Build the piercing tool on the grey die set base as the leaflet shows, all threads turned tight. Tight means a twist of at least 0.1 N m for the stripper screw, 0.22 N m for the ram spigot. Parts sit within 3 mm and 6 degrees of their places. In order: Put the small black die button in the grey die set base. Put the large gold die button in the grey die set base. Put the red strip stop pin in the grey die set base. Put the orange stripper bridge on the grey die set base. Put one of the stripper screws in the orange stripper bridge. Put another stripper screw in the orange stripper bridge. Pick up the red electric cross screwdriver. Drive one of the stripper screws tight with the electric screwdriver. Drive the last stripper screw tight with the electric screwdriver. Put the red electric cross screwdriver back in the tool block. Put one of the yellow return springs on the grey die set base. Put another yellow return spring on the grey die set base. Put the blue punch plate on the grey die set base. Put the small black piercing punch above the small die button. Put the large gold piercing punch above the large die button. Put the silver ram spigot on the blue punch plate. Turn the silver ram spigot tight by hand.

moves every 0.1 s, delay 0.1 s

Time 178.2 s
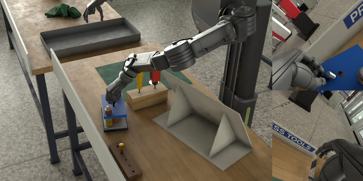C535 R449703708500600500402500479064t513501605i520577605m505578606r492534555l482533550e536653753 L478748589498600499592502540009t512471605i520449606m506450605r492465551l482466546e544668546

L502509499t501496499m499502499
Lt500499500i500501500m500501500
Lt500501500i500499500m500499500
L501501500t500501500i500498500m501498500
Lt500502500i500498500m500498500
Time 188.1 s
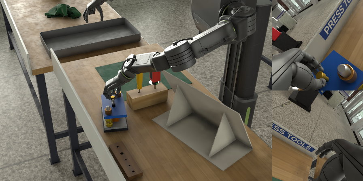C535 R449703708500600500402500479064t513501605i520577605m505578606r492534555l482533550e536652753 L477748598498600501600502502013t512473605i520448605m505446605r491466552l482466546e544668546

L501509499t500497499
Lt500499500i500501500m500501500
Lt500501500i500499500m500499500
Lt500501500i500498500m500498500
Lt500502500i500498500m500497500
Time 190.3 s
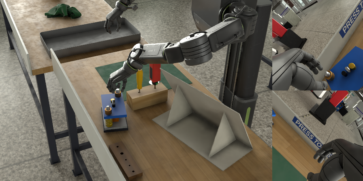C535 R477714694499600500414499449033t513518604i520564605m505564605r492533555l482532549e548655759 L485726578498600501600502509024t513479605i520442606m505442605r491466555l481466549e557652529

R559540470499481500500t500498500i500501500 L527471436500493499500e550481470
R558541470499481500500 L526472435500493499500e552485473
R558542470499482499500 L527473435500493499500e554488476
R557543470499482499500 L527475434500493499500e555492479
R556544471499482499500 L527477434500492500500e553496483
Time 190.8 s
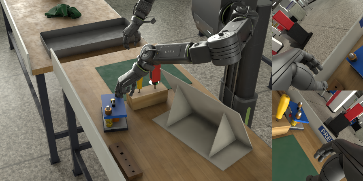C535 R499730682498600499429498429039t513514604i520565605m505565605r492533555l482532550e549657760 L495715553499600501598501518024t513479605i520442606m505442605r491466555l481466549e577645517

R555544471499482500500 L527478434500492499500
R552544473499483500500 L527479435500492499500
R546542476499485500500 L527480434499493499500
R537540481499488500500 L527481434499493500500
R526535487500492500500 L527483435499493500500
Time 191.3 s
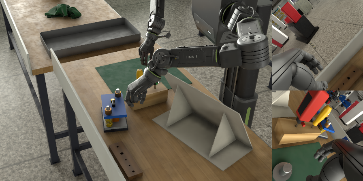C535 R520747671499600498448498415039t513514604i520565605m505565605r492533555l482532550e539663754 L505706527499600501596501529024t513479605i520442606m505442605r491466555l481466549e598645511

R516529492500495500500 L527485436500493500500
R508518497 L525489442500493499500
R504510499 L521492450500494499500
L516499461
L512505473499497500500
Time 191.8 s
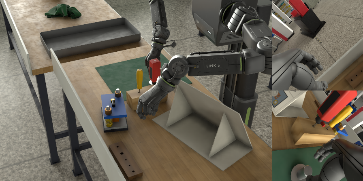C535 R527758667499600498454498411039t513514604i520565605m505565605r492533555l482532550e533670750 L515701503499600501593500537024t513479605i520442606m505442605r491466555l481466549e612649510

L508506484499498500500
R500499501
hold
hold
hold
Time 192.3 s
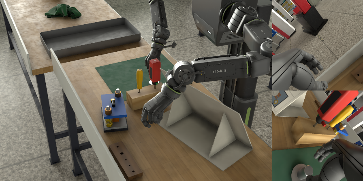C535 R527758667499600498454498411039t513514604i520565605m505565605r492533555l482532550e533670749 L518703495500600500592500540024t513479605i520442606m505442605r491466555l481466549e614650510

hold
hold
R500500502
L500499502
R500501502
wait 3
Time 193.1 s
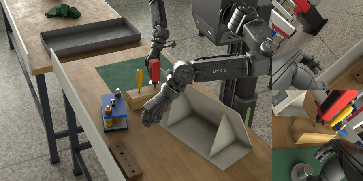C535 R527759668499600498454498411039t513514604i520565605m505565605r492533555l482532550e534670750 L517702496500600500592500540024t513479605i520442606m505442605r491466555l481466549e614650510

R501505501
R501511501499500501500
R501516501e494508494
R501517501e494509493
R500515501
R500513501
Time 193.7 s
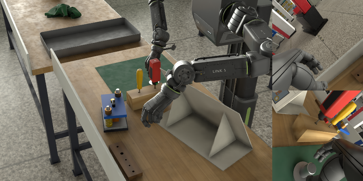C535 R527762668498600497454497411039t513514604i520565605m505565605r492533555l482532550e532672748 L518703496500600500592500540024t513479605i520442606m505442605r491466555l481466549e614650510

R501509501
hold
hold
Rt500503500i500497500m500498500
Rt500505500i500495500m500495500
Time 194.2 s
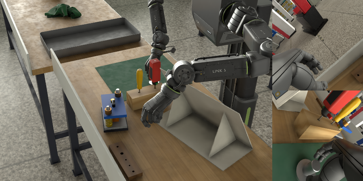C535 R526766668498600497454497411039t513514604i520565605m505565605r492533555l482532550e532674747 L517703496500600500592500540024t513479605i520442606m505442605r491466555l481466549e614650510

Ri500495500
Rt500504500i500495500m500495500
Rt500504500i500495500m500495500
Ri500495500m500496500
Rt500503500i500495500m500495500
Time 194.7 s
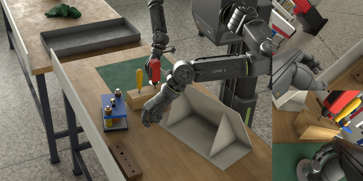C535 R527766668498600497454497411026t513520604i520558605m505559605r492533555l482532550e532674747 L517703496500600500592500540024t513479605i520442606m505442605r491466555l481466549e614650510

Rt500504500m500496500
Ri500500499m500495500
Rt500501500i500497499m500499500
Rt500505499i499495499m500498499r500501499l501501499
Rt500506498r500500498l501501498
R501498500i499494499m500497499r500500497
R501492500l500500498
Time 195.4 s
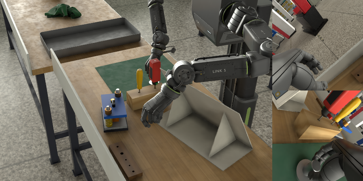C535 R527766668498600497454497411020t513523604i520555606m505554605r492534554l482533548e532674747 L517703496500600500592500540024t513479605i520442606m505442605r491466555l481466549e614650510

R499482500r500500498l500500498
R492471498t501507499r500500498
R482464494t501508499l500500498
R467462487500501500500m500497499r500501498l500501498
R454464480500502500500t501509498
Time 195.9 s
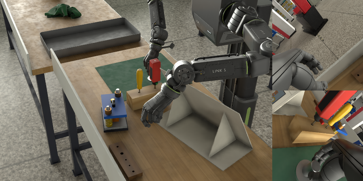C535 R523758667498600497454497411019t513522605i520554606m505554605r492533551l482533546e532670749 L518702496500600500592500540024t513479605i520442606m505442605r491466555l481466549e614650510

R446466473500503500500t501510497r500501498l500501498e470482479
R443468468500503500500e464480473
R444470464500504500500i499494498m500496498r500501498l500501499e462481468
R447471461t501509498l500501499e462481463
R451471456499504501500e463482459
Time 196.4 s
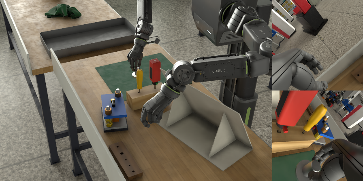C535 R502746655499600498451497413019t513523604i520554606m505553605r492535548l482535543e522663741 L517703496500600500592500540024t513479605i520442606m505442605r491466555l481466549e614650510

R454472451499504501500 L502499501
R459473447499504501500
R463475443500504501500
R469475439500504501500
R475477436500504500500
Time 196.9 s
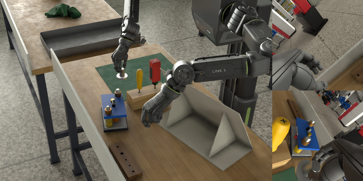C535 R485736635498600497447497416019t513522604i520554605m506553605r492535547l481535543e508656724 L517703496500600500592500540024t513479605i520442606m505442605r491466555l481466549e614650510

R481479434500504500500e478491437
R486482432499503500500e483492435
R491485431499503501500e487496434
R496489433499503501500e491501434
R500499442499503501500e496507442
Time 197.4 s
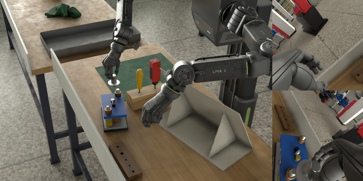C535 R477729608499600498443497418019t513522604i520554605m506553605r492535547l481535543e499653699 L517703496500600500592500540024t513479605i520442606m505442605r491466555l481466549e614650510

R502510455e500515453 Le497497501
R502518472e501519468
R502521486e502519481
R501516496
R501509501
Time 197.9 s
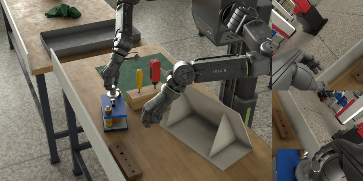C535 R478734593498600497441497419019t513522604i520554605m506553605r492535547l481535543e499657682 L518703496500600500592500540024t513479605i520442606m505442605r491466555l481466549e614649510

R501503502
hold
hold
Rt502510498i499495499m499497499r500501499
hold
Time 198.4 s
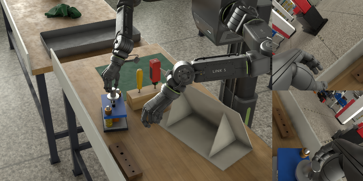C535 R477735593498600497441496419019t513522604i520554605m506553605r492535547l481535543e499659681 L518703496500600500592500540024t513479605i520442606m505442605r491466555l481466549e614649510

hold
R501498503
hold
hold
hold
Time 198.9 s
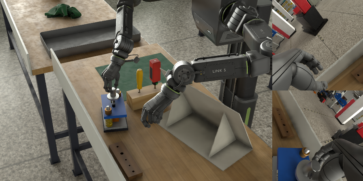C535 R477735593498600497441496419019t514523605i520555606m505553605r492536547l481535543e499659681 L517703496500600500592500540024t513479605i520442606m505442605r491466555l481466549e614649510

R501502502500501499500
R500506502499501498500
R501508502499500497500
R501506502499500498500
R501505502
R501504502
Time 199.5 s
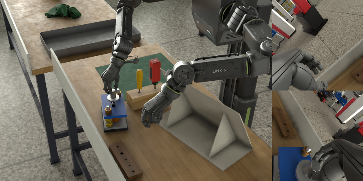C535 R477738593500600496440497420019t514523605i520555606m505553605r492536547l481535543e499660681 L517703496500600500592500540024t513479605i520442606m505442605r491466555l481466549e614649510

R501504501t500509498
R501504501500503500500
R501503501500519499500
R501501502500538499500e503517488
R502499502500554498500
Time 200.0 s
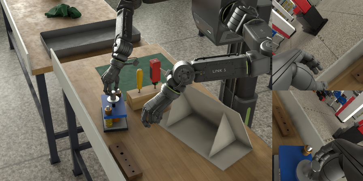C535 R477740593501600496439498421019t513523605i520555606m505553605r492536547l481535543e499663681 L517703496500600500592500540024t513479605i520442606m505442605r491466555l481466549e614649510

R501498502500561498500e507518468
R501498502500564498500
R501499502500565498500e512505450
R502499502501565498500e515491441
R502499502501562498500e518476435
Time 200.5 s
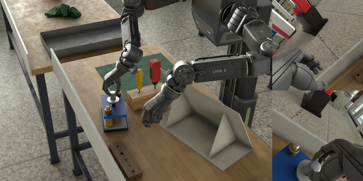C535 R477740593502600495401501489019t512523605i520554606m505554605r492536547l481535543e502669670 L518703496500600500592500540024t513479605i520442606m505442605r491466555l481466549e614649510

R501498501501545499500e516477448
R501497501501527500500
hold
hold
Rt504509498
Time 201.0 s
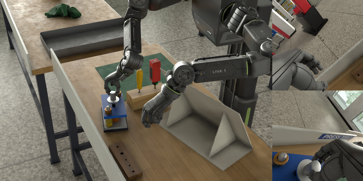C535 R478740593501600496410503544019t511523605i520554606m505554605r492536547l481535543e507663654 L517703496500600500592500540024t513479605i520442606m505442605r491466555l481466549e614649510

hold
R501499502t502505499i500497499m500498499
Rt499500500i500499500m500501500
Rt499499500i500501500
Rt500499500i500502500m500502500
Rt500498500i500503500m500502500
Rt500497500i500503500m500503500
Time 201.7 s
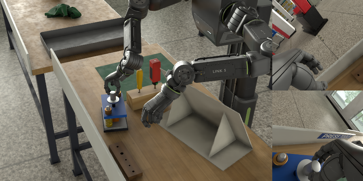C535 R478740593501600496411503545023t511521605i520556606m505556605r492536547l481535543e507662653 L518703496500600500592500540024t513479605i520442606m505442605r491466555l481466549e614649510

Rt501493500i499509500m500508500r500499503l500499503
Rt501488499i499513499m500513500l500499502
Rt501485499i500515499m500516500r500498506l501498504
Rt501489500r500499503l500499502
Rm501506500l501498503
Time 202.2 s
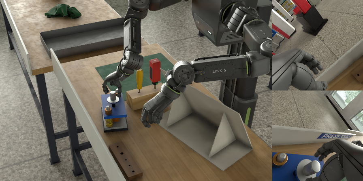C535 R478740594501600496411503545052t512507604i520572605m505571605r492534551l482534546e507662653 L518703496500600500592500540024t513479605i520442606m505442605r491466555l481466549e614649510

Rr500500502l501499502
Rl501499502
hold
R501502501r500500502l500500501
R501509501502500501500
R501514500503500501500
R501517500504500501500l500501501
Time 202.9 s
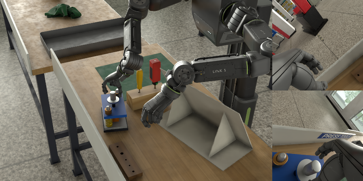C535 R477741593501600496411502545059t513503605i520575605m506575605r492534555l482532549e507663653 L518703496500600500592500540024t513479605i520442606m505442605r491466555l481466549e614649510

R501516500
R501515501
R501512502501488500500t500501500i500498500m500499500e499515508
R501507502500468500500t500508500i499494500m500496499r500500499l500500499e489510527
R501503502500449500500t500502500i500498500m500499500r499500500l500499500e481503543
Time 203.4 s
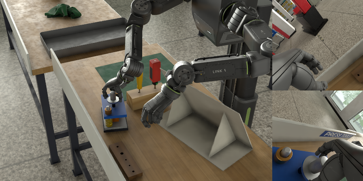C535 R478747593500600500410500544059t513503605i520574605m506575605r492534555l482533550e510668650 L518703496500600500592500540024t513479605i520442606m505442605r491466555l481466549e614649510

R501500502499437500500i500501500l500499500
R501499502499432500500r500500501e481495552
R502498502499430500500
R502498502500430500500t500504500i500496500m500495500l500501500
R502499502500430500500
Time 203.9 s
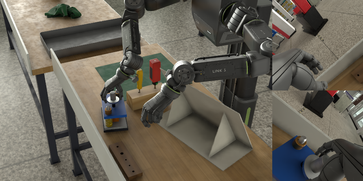C535 R477748593501600501406501467055t513505605i520573605m506574605r492534556l482532550e502668668 L517702496500600500592500540024t513479605i520442606m505442605r491466555l481466549e614649510

R501498502499453500500t500501500i500499500m500499500e495493518
R501498501498495500500t500505499i500497500m500498499r500500499
R501498501498536500500t500513499i499492500m500494499r500500497l500500498
R501498501499562501500t501521497i499489499m500490498l501500498e510527479
R500498501499572501500t502519497e513521462
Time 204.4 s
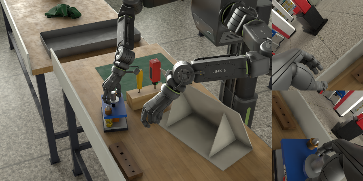C535 R478749593501600501428501430049t512509604i520570605m505571605r492534555l482533550e501668676 L517703496500600500592500540024t513479605i520442606m505442605r491466555l481466549e614649510

R500498501500575501500t503519497i499488499m500489498r500500498l501501498e517513448
R500498501500576501500t501509499i499494500m500495499r500500499l500500499e521503438
R502499502501576501500t500501500i500501500m500501500r500500501l500500501e528489426
R502498502t499500500i500502500m500502500e522483443
R501497502501509502500t500499500i500503500m500503500l500500501e504487484
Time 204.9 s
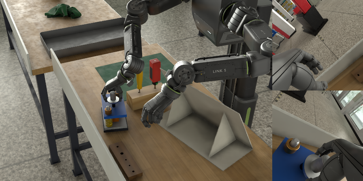C535 R478749593502600500402502521049t512508604i520569605m506570605r492534552l482533547e507672658 L518703496500600500592500540024t513479605i520442606m505442605r491466555l481466549e614649510

R500497501500467502500t500498500i500502500m500503500e488492523
R500497502499440501500t501498500i500503500m500503500
R501498503499429500500i500502500m500501500e478496555
R502499502500425500500t500499500e483502557
R502499501500424500500t501504500i500495500m500495500r500500502l500500502
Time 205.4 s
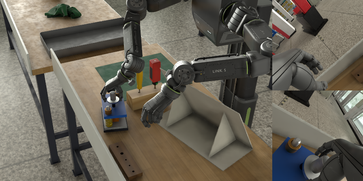C535 R477748593501600500400501493055t512506604i520574605m506574605r492534553l482533548e504667662 L517702496500600500592500540024t513479605i520442606m505442605r491466555l481466549e614649510

R502498501499424500500t501507500i499497500m500497500l500500501
Rt501502500i500498500l500500501
R500498501498492501500t500503500i500498500m500498500
R500498501499534501500t500511499i500493500m500493499r500500498l500500499e504515491
R500498501499561501500t500520497i499489499m500490498l500500498
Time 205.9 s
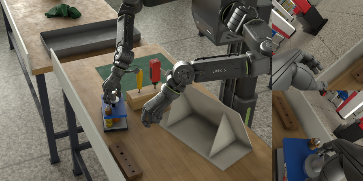C535 R478749593500600501436501423050t513509604i520572605m505572605r492534555l482533550e500665676 L517703496500600500592500540024t513479605i520442606m505442605r491466555l481466549e614649510

R500498501499572501500t501521497i499489499m499489498r500500497l501500498e513522463
R500498501499575501500i499489499l501500498e517518452
R500499502500576501500t501511499i499495500m500495499r500500499l500500499e522507440
R501500503501576501500t501500500i500501500m501501500r500500501l499500501e528491427
R501498502501552501500t500499500i500502500m501502500e522482443
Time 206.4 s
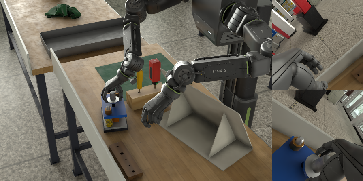C535 R478749593502600500400502491047t512510604i521569605m505570605r492534552l482533547e505673663 L518703495500600500592500540024t513479605i520442606m505442605r491466555l481466549e614649510

R501497502501508502500t500499500i500503500m500503500e504487484
R500496501500466502500t500499500i500502500m500503500
R500497503500440501500t500498500i500503500m500503500e478492546
R501498503500429500500i500502500m500501500e479500558
R502498502500425500500
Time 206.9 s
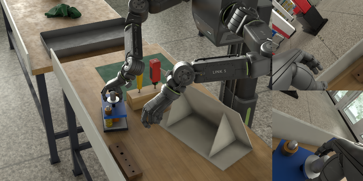C535 R477749593500600501401500513054t513506604i521573605m506574605r492534553l481533549e506667657 L517703495500600500592500540024t513479605i520442606m505442605r491466555l481466549e614649510

R502499501499424500500t500504500i499495500m499495500r500500502l501500502
R503499500499423500500
R502498500499448500500t500504500i499498500m500499500l501500501
R501497501498492501500t501510500i500496500m500497500r500500499l500500499e499500506
R500497501498534501500t501518498i500492500m500493499r500500497l500500498
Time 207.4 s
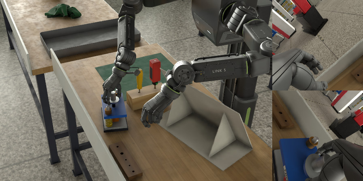C535 R478749593501600502434502425050t513509604i520571605m505571605r492534555l482533550e500664674 L517703496500600500592500540024t513479605i520442606m505442605r491466555l481466549e614649510

R500498501499560501500t501521497i499490500m500490499e508521477
R500498501499571501500m500490498r500500498l501500498
R500498501500575501500i499489499m500489498r500500498l501500498e518521454
R500499502500576501500t500510499i500495499m500495499r500500499l500500499e523514444
R501500502501576501500t500501500i500501500m500501500r500500501l500500501e529495430
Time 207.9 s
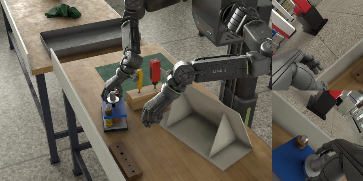C535 R478749593501600500402501481047t513510605i520570606m505570605r492534552l483533547e503671667 L518703496500600500592500540024t513479605i520442606m505442605r491466555l481466549e614650510

R502498502501551501500t501500500i500502500m500502500e522484445
R501497502500508502500t501500500i500503500m500503500l500500501e503488485
R500496501500466501500t500499500i500502500m500503500
R500498503500439500500t500498500i500502500e478492546
R501498503500428500500i500501500m500501500e479500557
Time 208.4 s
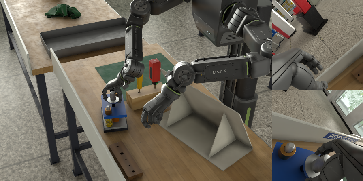C535 R478749593500600500405500530052t513508605i521572605m506573605r492534553l482533548e508668654 L518703495500600500592500540024t513479605i520442606m505442605r491466555l481466549e614649510

R502498502499425500500
R502499501499424500500t499503500i499496500m500495500r500500503l500500502
R503499501499423500500
R502499501499448501500t500501500i499500500m500499500
R501498501498492501500t500506500i500498500m500498500r499500500e499501506
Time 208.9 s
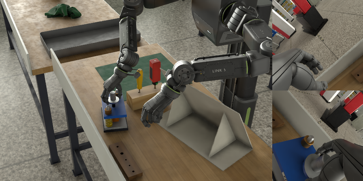C535 R478749593501600502422502437051t512508605i520572606m505571605r492534555l482533550e501666673 L517703496500600500592500540024t513479605i520442606m505442605r491466555l481466549e614649510

R501497501498534501500t501515498i500493499m500494499r500500497l500500498
R501498501499560501500t501521496i499490499m500490498e509523477
R500498501499571501500t502520497l501500498
R500498501500575501500i499489499m499488498r500500498l501501498e518521453
R500498501500576501500t501510499i500494500m500494499r500500499l500500499e522511442
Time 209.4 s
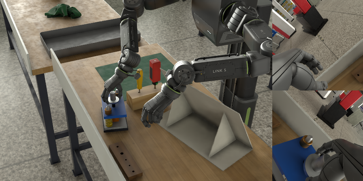C535 R478749593501600501408501462047t512511604i520570605m506571605r492534553l482533548e502670670 L518702496500600500592500540024t513479605i520442606m505442605r491466555l481466549e614649510

R501499502501576501500t500501500i500501500m500501500r500500501l500500501e528494429
R501498502501563501500t499500500i500502500m500502500e528486433
R501497501501542502500t500499500i500503500m500503500l500500501
Ri500503500m500503500
Rt501498500i500503500m500503500
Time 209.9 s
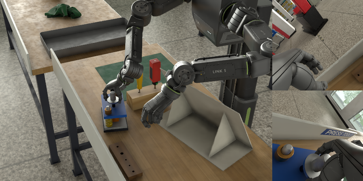C535 R478749593501600500413501550051t512508605i521572605m505572605r492534553l482533548e511669648 L518703495500600500592500540024t513479605i520442606m505442605r491466555l481466549e614649510

Ri500501500m500501500
hold
R501499502500496500500t500498500m500499500r500500501l500500501
R501500502500477499500i499500500e489500519
R501499502500455500500r500500502e479499539
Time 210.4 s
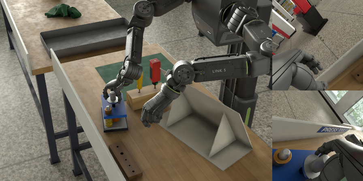C535 R478749593500600500417500555055t512506605i521574605m505574605r492534554l482533549e512669646 L517703496500600500592500540024t513479605i520442606m505442605r491466555l481466549e614649510

R501499502499438500500e473497553
R501498502499430500500i500499500l500499501e475498558
R502498502499427500500e479499558
R502498501499425500500t500502500i500497500m500497500e485502557
R502499501499425500500t500504500i500495500m500495500
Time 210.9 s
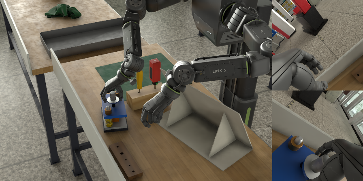C535 R477749593501600501401501484056t512505605i520574605m505574605r492534555l482533550e503668664 L517702496500600500592500540024t513479605i520442606m505442605r491466555l481466549e614649510

R502499501499432500500t500504500
R501499502499470500500t500505500m500498500e497495514
R501498501498514501500t501511499i499494500m500495499r499500498l501501498
R501498501499550501500t501519497i499490499m500491498e507520484
R500498501499568501500t501519497i499490499m500490498r500500497l501500498e511522468
